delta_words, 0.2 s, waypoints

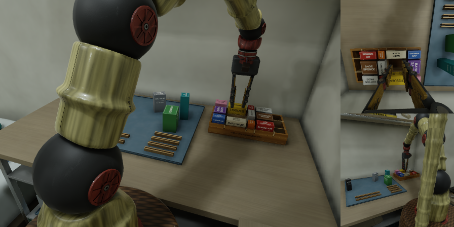R 276 383 790, 0 100 1, -97 0 25, 29. Base. Camera 515, 1 49 87, 100 -1 0

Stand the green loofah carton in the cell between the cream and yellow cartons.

R left 67 tipnear 1 ccw 1 open 37 B500500500
